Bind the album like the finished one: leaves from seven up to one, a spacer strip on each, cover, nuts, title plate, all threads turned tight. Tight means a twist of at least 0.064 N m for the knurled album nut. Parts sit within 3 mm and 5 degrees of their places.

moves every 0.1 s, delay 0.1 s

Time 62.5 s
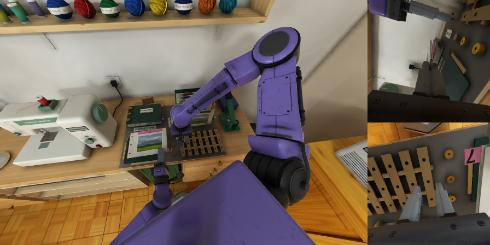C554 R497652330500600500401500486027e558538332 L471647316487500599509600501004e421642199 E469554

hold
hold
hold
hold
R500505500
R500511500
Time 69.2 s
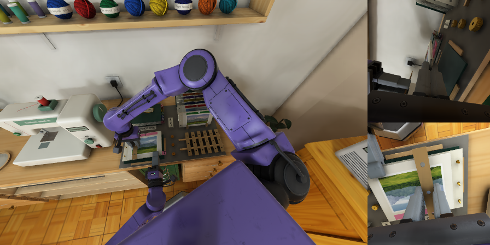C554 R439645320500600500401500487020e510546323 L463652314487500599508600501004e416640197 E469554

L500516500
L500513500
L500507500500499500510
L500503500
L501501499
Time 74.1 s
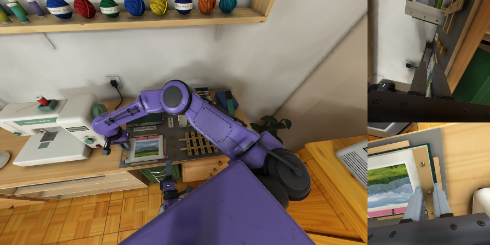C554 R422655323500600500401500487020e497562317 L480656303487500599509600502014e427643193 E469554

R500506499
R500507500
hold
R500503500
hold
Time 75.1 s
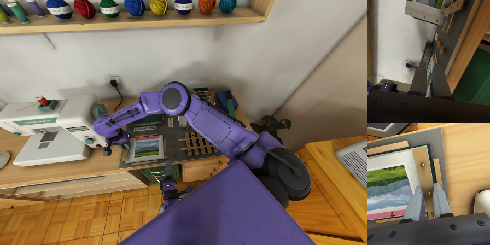C554 R422658322500600500401500487020e496564317 L480656303487500599509600502014e427643193 E469554

R500515500
R500512500
R500506500500500500510
R500502500500500500508
hold
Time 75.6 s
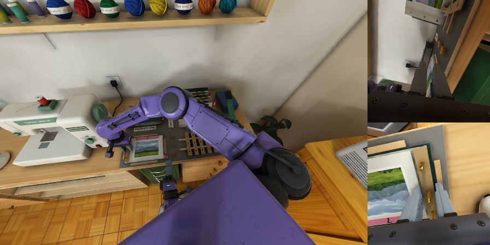C554 R422662322500600500401500487029e495567316 L480656303487500599509600502014e427643193 E469554

hold
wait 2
R500491500
R501482501500500500488e506489504
R503467503500499500500e510480507
R508458506500497500500
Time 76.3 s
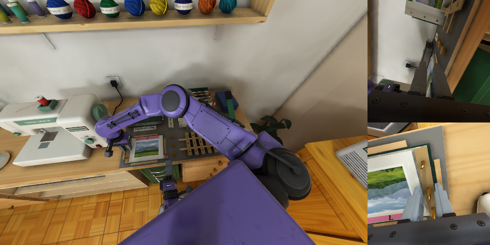C554 R422659323500600500401500487016e496565317 L480656303487500599509600502014e427643193 E469554

R520456514500492500500
R533460523500486500500
R544464532500481500500e547470528
R551467536500478500500e554474529
R554469539500477500500e558479528
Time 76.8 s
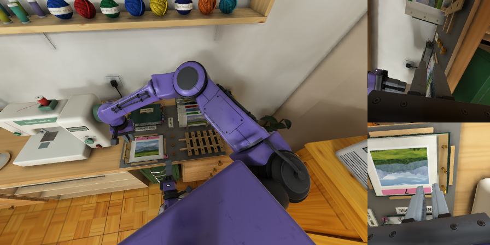C554 R432643330500600501404500472016e506553323 L480656303487499599509600502014e427643193 E469554

R556470539500476500500e559482524
R556470539499476499500e560488521
R556470539499476499500 L500499500501500500522
R556470540500476499500 L498492499503502500500
R557470540500476499500 L494483498507504500500
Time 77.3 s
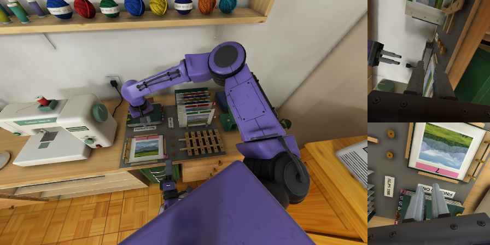C554 R454631346499600500418500443016e529546333 L480656303487499599509600502035e427643193 E469554

R557473540500475499500e557500507 L489470497512507500500
R557477540500475499500e555506506 L485459496516509499500
R558485542500475499500e554511504 L483456496519511499500
R560492543500475499500e551514502 L483459496521513499500
R561498544500474500500e548516500 L484467497522513500500
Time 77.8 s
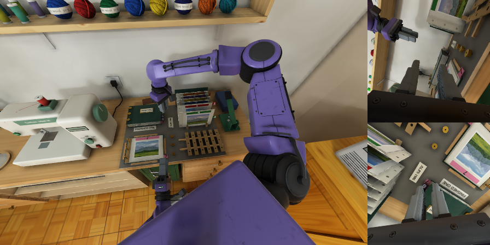C554 R476621362499600500442500419016e552546336 L476643302498481598511598519036e416640193 E469554

R561500544500474500500e544518499 L485475498523513500500
R561502543500474499500e540518497 L487481499523513500500
R561502543500474499500e536518496 L487484500523513499500
R561502543500474499500e532518495 L487485500523514499500
R560501543500474500500e528517495 L487486499522514499500
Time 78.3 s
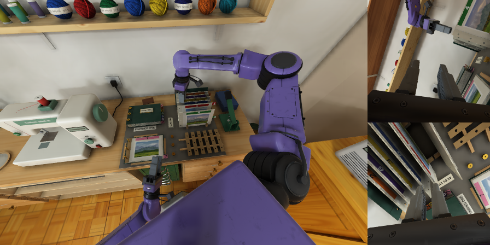C554 R500621379500600500474500403016e570553335 L470634302514452587517587546036e404634199 E469554

R560501543501474500500e524516495 L487487498522513500500
R558502541501475500500e520514495 L488488498520512500500
R549501534501480499500e513511497 L491491498515509500500
R536501525500485499500 L494494499510506499500
R521500514500491499500
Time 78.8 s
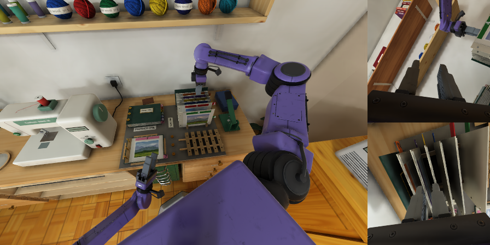C554 R523622395500600500507500400016e579559333 L465629301526431568526573564036e400631206 E469554

R510500507
L499499500501500500500
hold
L500500500
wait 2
R500505499
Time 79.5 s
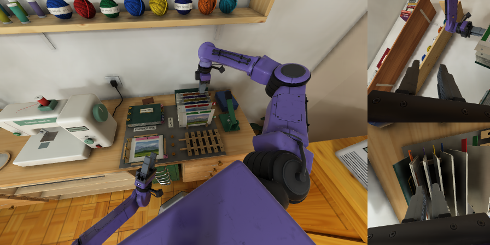C554 R526622397500600500512500401016e580560333 L465629301527429565527570566036e400632208 E469554

R500511499
R500520499
R499526500
R500524500
R500518500
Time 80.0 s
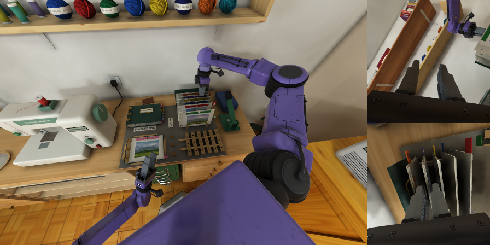C554 R526628397500600500512500401016e580561333 L465629301527429565527570566036e400632208 E469554

R500510500
hold
hold
hold
R500501499500500500484
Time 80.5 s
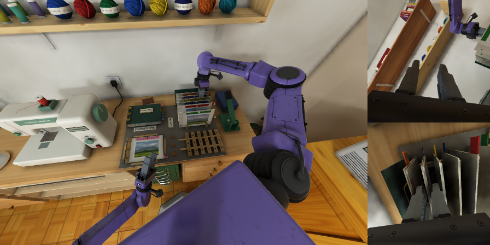C554 R526632397500600500512500401016e580563334 L465629301527429565527570566036e400632208 E469554

hold
hold
R500500500
hold
hold
R500500499500500500500
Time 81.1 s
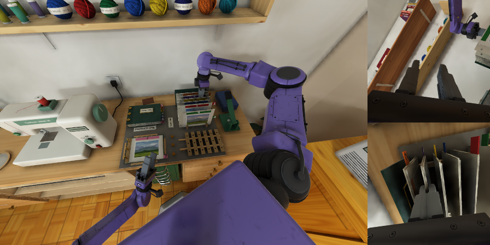C554 R526632397500600500513500401004e580563334 L465629301527429565527570566036e400632208 E469554

R500500499
hold
hold
R500493500
R499485500
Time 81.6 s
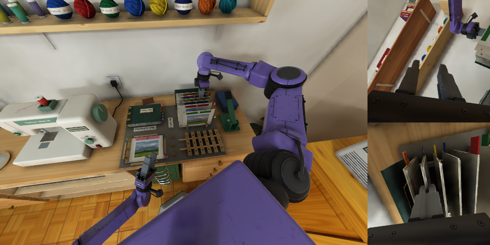C554 R526632397500600501513501401004e580563334 L465629301527429565527570566036e400632208 E469554

R491473499
R480466497
R463465494e479487506
R448470493
R436480491
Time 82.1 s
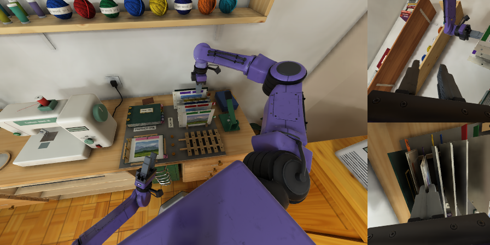C554 R519621396500600500512500401004e577559334 L464629301527429565527570566036e400632208 E469554

R430489491
R427495490
R426498490e443499508
R425498489
R426499489500500501500
